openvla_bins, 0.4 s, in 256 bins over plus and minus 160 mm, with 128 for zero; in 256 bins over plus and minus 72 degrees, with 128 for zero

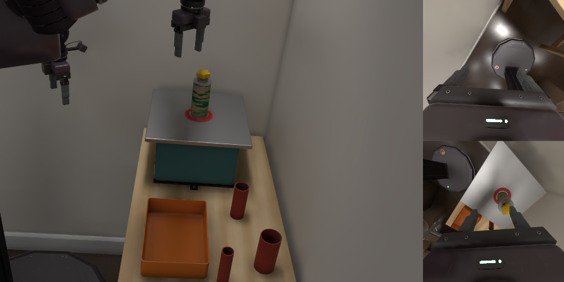R -68 -270 1358, -11 83 55, 69 -33 65, 72. L -499 -159 1509, -11 83 54, 55 51 -66, 110. Base. Camera 939, 11 -83 -55

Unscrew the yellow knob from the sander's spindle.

156 133 140 119 193 170 167 128 128 128 128 128 128 255 128 128 128
